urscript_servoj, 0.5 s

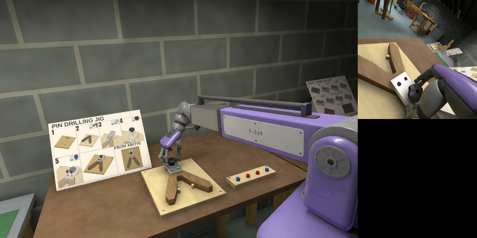R joints 12 84 166 36 -90 -101, 672 -18 80, 1 -1 -100, 4 100 -1, 52, tips 15 14 122, 23 81 123, 7 81 123, -9 31 78, -18 33 70. Torso joints 707. Base. Camera -18 479 541, 74 -60 -31, -64 -76 -7
servoj([0.2010, 1.4696, 0.166, 0.6281, -1.5766, -1.7701])
rq_move(111)
set_thumb([0.015, 0.014, 0.122])
set_index([0.023, 0.081, 0.123])
set_middle([0.007, 0.081, 0.123])
set_ring([-0.009, 0.031, 0.078])
set_little([-0.018, 0.033, 0.070])
set_torso([0.707])
set_base([0.000, 0.000, 0.0000])

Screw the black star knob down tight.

servoj([0.1353, 1.4796, 0.232, 0.4604, -1.9366, -2.3177])
rq_move(175)
set_thumb([0.015, 0.023, 0.122])
set_index([0.023, 0.070, 0.123])
set_middle([0.007, 0.069, 0.123])
set_ring([-0.009, 0.031, 0.077])
set_little([-0.018, 0.033, 0.071])
